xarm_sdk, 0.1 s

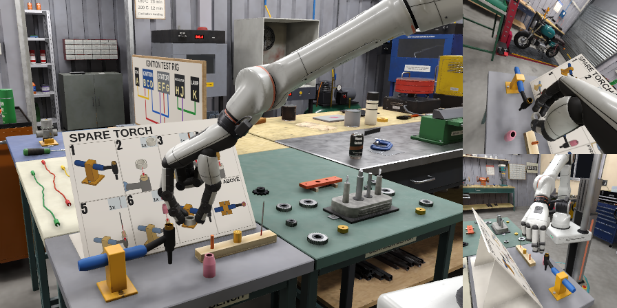R 420 469 120, 1 1 -100, 51 86 1, 16, tips 21 47 176, 34 84 178, 9 85 178, -14 58 86, -30 57 77. Base. Camera -367 674 459, 91 -34 -25, -35 -94 1
arm.set_servo_cartesian([419.8, 468.8, 120.2, 179.3, 0.0, 149.3])
arm.set_gripper_position(102)
arm.move_thumb(21.1, 46.5, 176.5)
arm.move_index(34.1, 83.9, 177.9)
arm.move_middle(9.1, 84.6, 177.8)
arm.move_ring(-13.7, 57.7, 85.9)
arm.move_little(-29.8, 57.5, 77.4)
base.move(0.0, 0.0, 0.0)

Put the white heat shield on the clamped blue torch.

arm.set_servo_cartesian([409.9, 494.8, 150.0, 179.6, 0.0, 149.3])
arm.set_gripper_position(10)
arm.move_thumb(22.0, 56.8, 173.6)
arm.move_index(33.0, 78.9, 176.5)
arm.move_middle(8.8, 80.0, 175.7)
arm.move_ring(-14.3, 58.6, 82.4)
arm.move_little(-30.0, 58.4, 74.8)
base.move(0.0, -0.1, 0.0)
